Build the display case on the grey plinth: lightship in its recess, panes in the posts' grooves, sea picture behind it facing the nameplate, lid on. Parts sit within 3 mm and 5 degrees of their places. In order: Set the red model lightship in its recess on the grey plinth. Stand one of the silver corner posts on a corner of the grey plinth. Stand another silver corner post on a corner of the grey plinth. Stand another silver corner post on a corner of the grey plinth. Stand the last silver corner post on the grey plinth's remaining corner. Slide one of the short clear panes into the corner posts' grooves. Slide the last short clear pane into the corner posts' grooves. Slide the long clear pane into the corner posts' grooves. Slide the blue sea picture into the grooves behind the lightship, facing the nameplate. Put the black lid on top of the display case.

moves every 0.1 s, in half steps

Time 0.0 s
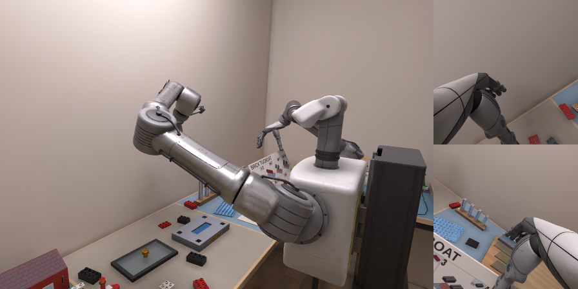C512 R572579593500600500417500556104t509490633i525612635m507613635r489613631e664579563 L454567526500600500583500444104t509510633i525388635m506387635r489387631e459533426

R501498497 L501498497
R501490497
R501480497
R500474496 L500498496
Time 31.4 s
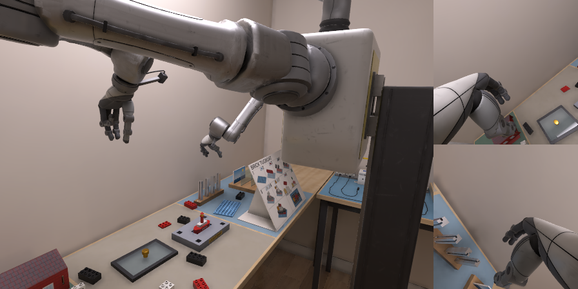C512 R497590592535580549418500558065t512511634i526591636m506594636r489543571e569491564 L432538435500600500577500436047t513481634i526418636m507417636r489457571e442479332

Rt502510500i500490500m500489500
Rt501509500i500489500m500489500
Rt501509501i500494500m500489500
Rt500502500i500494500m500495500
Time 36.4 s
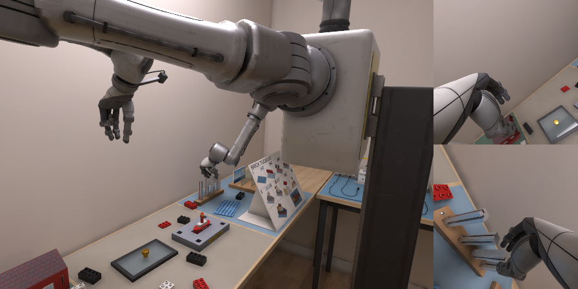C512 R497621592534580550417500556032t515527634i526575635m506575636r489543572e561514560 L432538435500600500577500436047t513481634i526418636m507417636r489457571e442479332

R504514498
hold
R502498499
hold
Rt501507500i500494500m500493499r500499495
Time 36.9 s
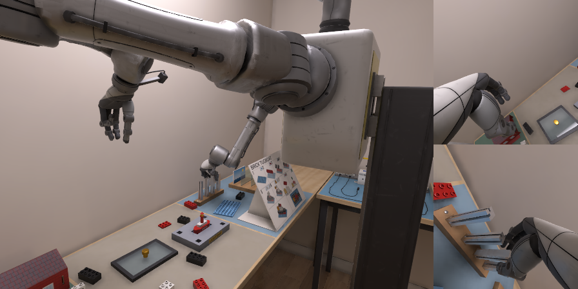C512 R497623592534580550417500556032t515527634i526575635m506575636r489543572e561515559 L432538435500600500577500436047t513481634i526418636m507417636r489457571e442479332

Rt502512500m501494501
Rt502511500i500494500m500494501r500499495
Ri500494500m500493500r500498496
Rt501504500i500494500m500492499
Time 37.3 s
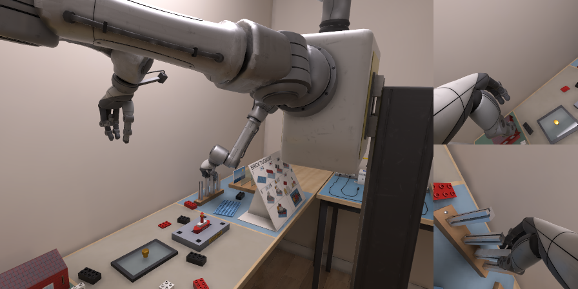C512 R497623592534580550417500556016t516537635i526568636m507568637r489542565e561515559 L432538435500600500577500436047t513481634i526418636m507417636r489457571e442479332

Rt501508499m500491498r500499498
Rt502513498i499494500m500490497
Rt503517496m499490496
Rt504519495i498494499
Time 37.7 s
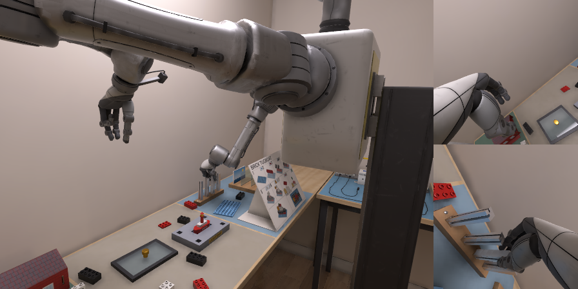C512 R497623591534580550417500556013t516536636i526566637m507565637r489541564e561515559 L432538435500600500577500436047t513481634i526418636m507417636r489457571e442479332

Rt503517495i498491498
Rt503515496
hold
hold
R503478501
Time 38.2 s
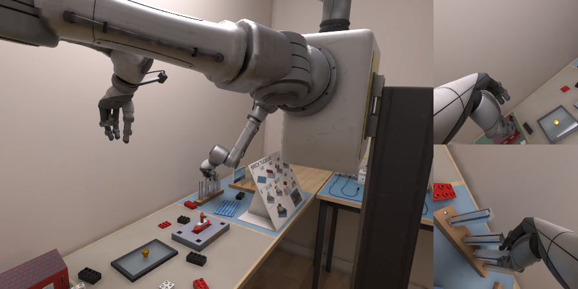C512 R497623591533580550417500556013t516536636i525565637m506565637r489541564e561515559 L432538435500600500577500436047t513481634i526418636m507417636r489457571e442479332

R503452501
R502426499e507446512
R501412497e512434512
R501406497e511436510
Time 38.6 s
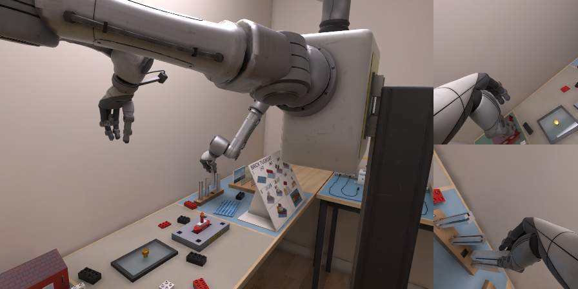C512 R497609592533580550417499556013t516536636i525565637m506565637r489541564e564504562 L432538436500600500577500436047t513481634i526418636m507417636r489457571e442479332

R502414499e512442508
R502432499
R502452499
R502476499
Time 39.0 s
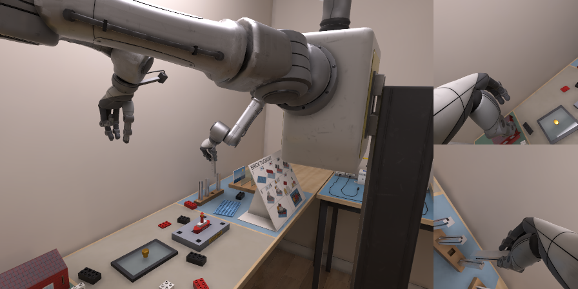C512 R497594591533580550417500556013t516536636i525565637m506565637r489541564e568494564 L432538435500600500577500436047t513481634i526418636m507417636r489457571e442479332

hold
hold
R497480484
R490466463
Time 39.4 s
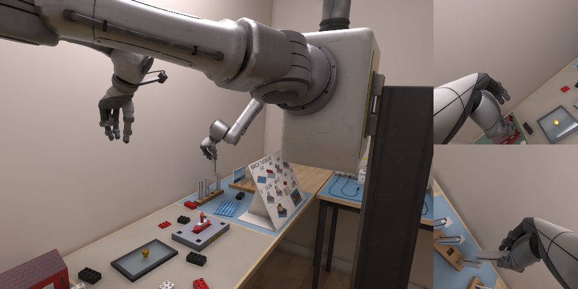C512 R497592591533580550417500556013t516536636i525565637m506565637r489541564e568493564 L432538436500600500577500436047t513481634i526418636m507417636r489457571e442479332

R482470434498500501500e469486489
R477484407e454498485
R471492395e441506480
R470496391e436508478
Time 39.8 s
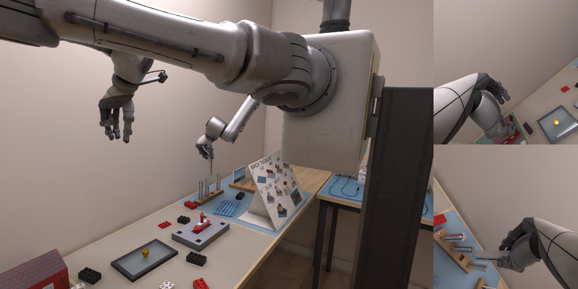C512 R491588573533581549417500556013t516536636i525565637m506565637r489541564e561491561 L432538435500600500577500436047t513481634i526418636m507417636r489457571e442479332

R470500391498500501500e433516472
R471498393e435518472
R473498392e428518466
R472498390e428522459
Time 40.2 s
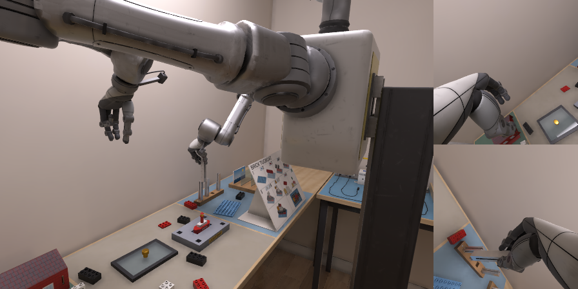C512 R484588550532581549417499556013t516536636i525565637m506565637r489541564e547494555 L432538435500600500577500436047t513481634i526418636m507417636r489457571e442479332

R470498391498500501500e428522455
R473498392e431524452
R471496393e430522445
R473500392498500501500e434522444
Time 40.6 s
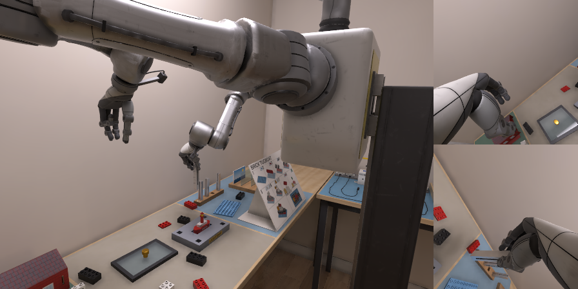C512 R477588526532582548417500556013t516536636i525565637m506565637r489541564e532499545 L432538435501600500577500436047t513481634i526418636m507417636r489457571e442479332

R473498392e433522436
R473500394e439522435
R471504395498498501500e440526428
R473518398e449538428
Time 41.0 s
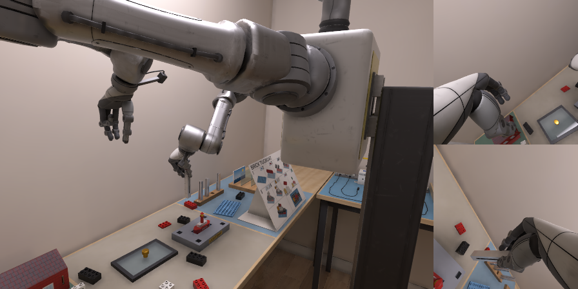C512 R470589503532582547417500556013t516536636i525565637m506565637r489541564e518504531 L432538435500600500577500436047t513481634i526418636m507417636r489457571e442479332

R478544414497500503500e458552429
R485572437e473564438
R495590463e488570453
R501590487e498562466
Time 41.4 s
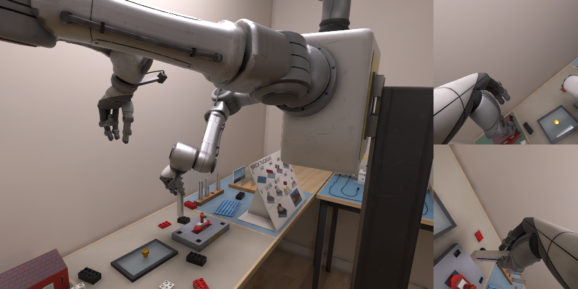C512 R466603488531583547417500556013t516536636i525565637m506565637r489541564e511517517 L432538435500600500577500436047t513481634i526418636m507417636r489457571e442479332

R502574499e504548479
R503550503499498503500e506534489
R505526502e505520498
Re502506499
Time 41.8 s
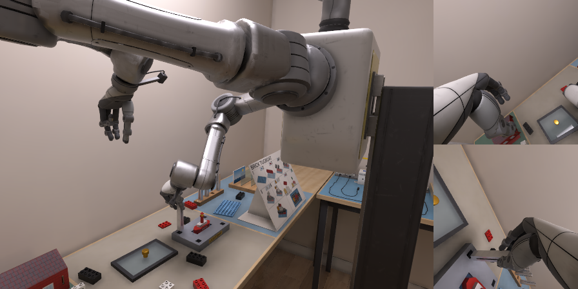C512 R466615488530583547417499555013t516536636i525565637m506565637r489541564e512524514 L432538435500600500577500436047t513481634i526418636m507417636r489457571e442479332

R503500501498500501500
hold
hold
R502502499
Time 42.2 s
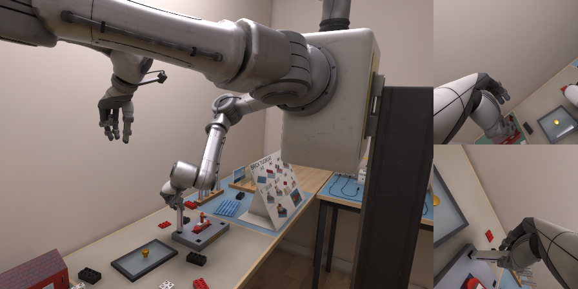C512 R466615488530584546417499555013t516536636i525565637m506565637r489541564e512525514 L432538435500600500577500436047t513481634i526418636m507417636r489457571e442479332

R500506496
R500506496
R501504497
R501504502
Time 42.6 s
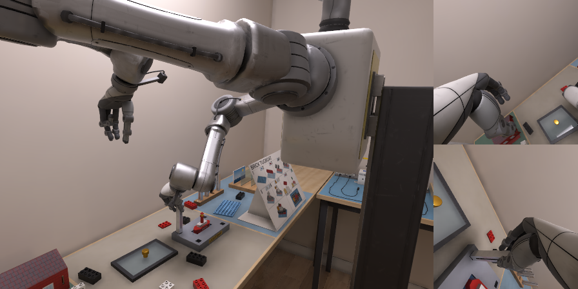C512 R465617487530584546417499555013t516536636i525565637m506565637r489541564e512526513 L432538435500600500577500436047t513481634i526418636m507417636r489457571e442479332

R502502505
R502502505
R504504505
R503506503
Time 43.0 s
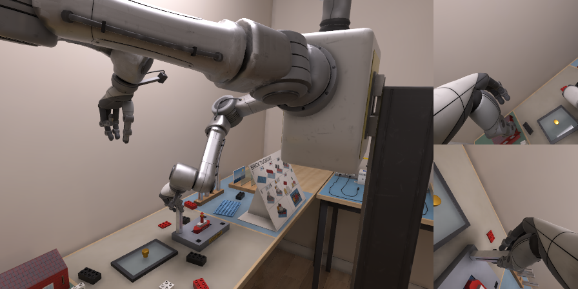C512 R465617488530584546417499555013t516536636i525565637m506565637r489541564e512526513 L432538435500600500577500436047t513481634i526418636m507417636r489457571e442479332

R504510500
R502498499
hold
hold
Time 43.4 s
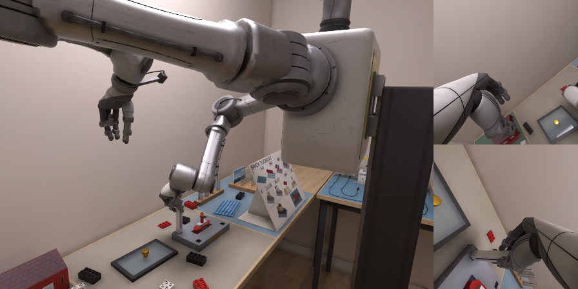C512 R465617488530584546417500555013t516536636i525565637m506564637r489541564e512526513 L432538435501600500577500436047t513481634i526418636m507417636r489457571e442479332

hold
hold
hold
R502488499
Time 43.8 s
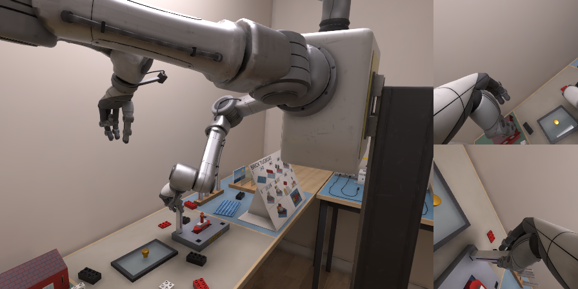C512 R465617488530584546417499555013t516536636i525565637m506564637r489541564e512526513 L432538435500600500577500436047t513481634i526418636m507417636r489457571e442479332

R502482499
hold
hold
hold
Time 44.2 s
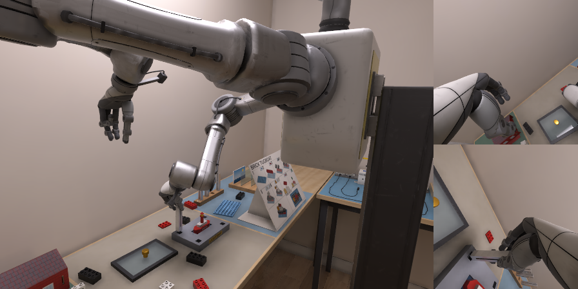C512 R465615487530584546417499555013t516536636i525565637m506564637r489541564e512525514 L432538435500600500577500436047t513481634i526418636m507417636r489457571e442479332

hold
hold
R506498504
hold
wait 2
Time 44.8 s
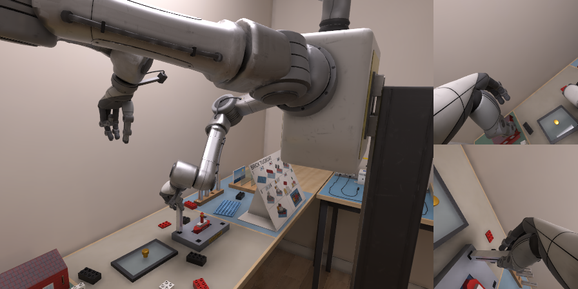C512 R465615488530584546417499555013t516536636i525565637m506564637r489541564e512525515 L432538435500600500577500436047t513481634i526418636m507417636r489457571e442479332

R502500499
R503504497
R503506497
R503506501
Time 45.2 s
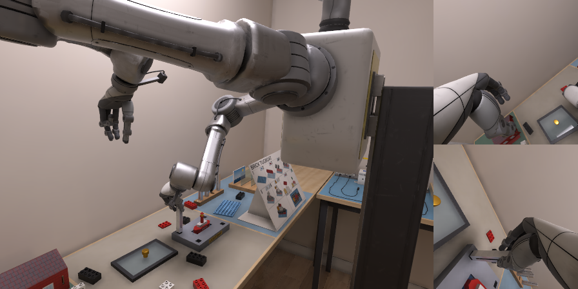C512 R465617487530584546417499556013t516536636i525565637m506564637r489541564e512526514 L432538435500600500577500436047t513481634i526418636m507417636r489457571e442479332

hold
R502502505
R502502505
R503502503
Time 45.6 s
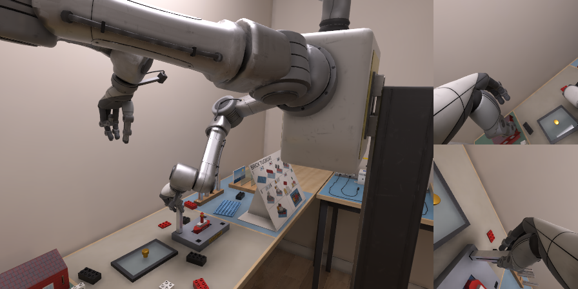C512 R465618488530584546417499555013t516536636i525565637m506564637r489541564e513527514 L432538435500600500577500436047t513481634i526418636m507417636r489457571e442479332

R503504501
R504506498503498501500
R505508496503496501500
R505510496503496501500
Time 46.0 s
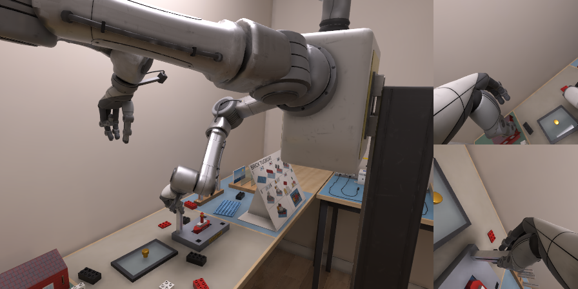C512 R465619488529583547416499554013t516536636i525565637m506564637r489541564e513528513 L432538435500600500577500436047t513481634i526418636m507417636r489457571e442479332

R504510498
R504508498500498500500
R502508499
R502510499501498502500
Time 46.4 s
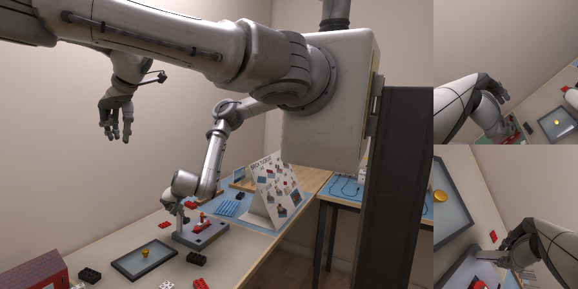C512 R465622487529583548415498553013t516536636i525565637m506564637r489541564e513530512 L432538435500600500577500436047t513481634i526418636m507417636r489457571e442479332

hold
hold
R504500500
hold
Rt501504499i499493498m500492497
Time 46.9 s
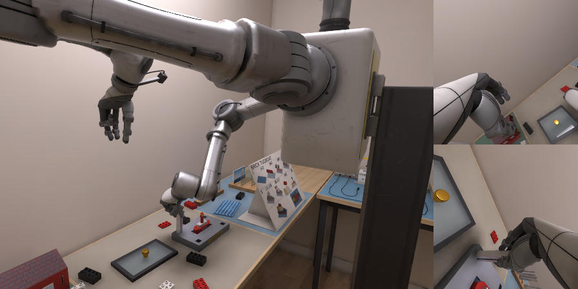C512 R465623487528583549415497552013t516536636i525565637m506564637r489541564e513530512 L432538435500600500577500436047t513481634i526418636m507417636r489457571e442479332

Rt500502499i500497499m500496498
R503498501t500501500i500501500m500501500
Rt500502500
Rt500501500i500502500m500502500
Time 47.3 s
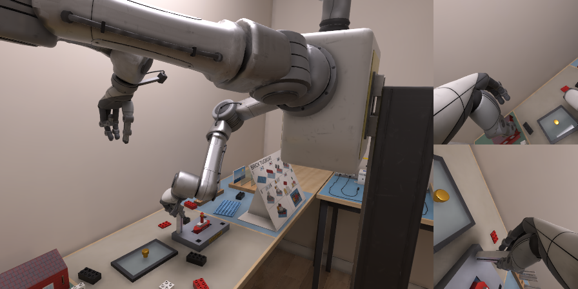C512 R465623487528583549415498552016t515533636i525566637m507565637r489541564e513530512 L432538435500600500577500436047t513481634i526418636m507417636r489457571e442479332

Ri500501500m500501500
R503496501t500499499i499502500m500502500
Rt499495499i499505500m500505500r500500501
Rt499495498i500505499m500507499r500501504
